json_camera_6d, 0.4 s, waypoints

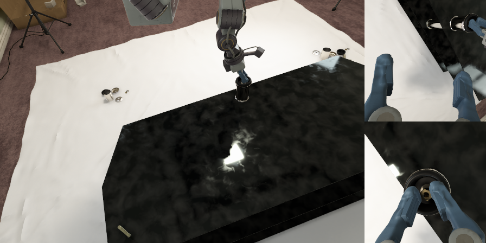R 230 -166 878, 50 56 66, -4 78 -63, 12. L 213 -459 899, 24 86 45, -52 50 -69, 72. Base. Camera 1145, -12 -63 -77
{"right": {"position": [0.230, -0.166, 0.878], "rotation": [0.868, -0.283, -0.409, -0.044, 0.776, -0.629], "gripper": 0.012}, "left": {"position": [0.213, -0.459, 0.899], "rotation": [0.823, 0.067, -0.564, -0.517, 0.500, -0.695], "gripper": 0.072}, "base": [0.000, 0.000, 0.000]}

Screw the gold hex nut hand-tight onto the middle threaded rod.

{"right": {"position": [0.231, -0.163, 0.882], "rotation": [0.867, -0.283, -0.410, -0.044, 0.776, -0.629], "gripper": 0.009}, "left": {"position": [0.213, -0.459, 0.898], "rotation": [0.823, 0.067, -0.564, -0.517, 0.500, -0.695], "gripper": 0.072}, "base": [0.000, 0.000, 0.000]}
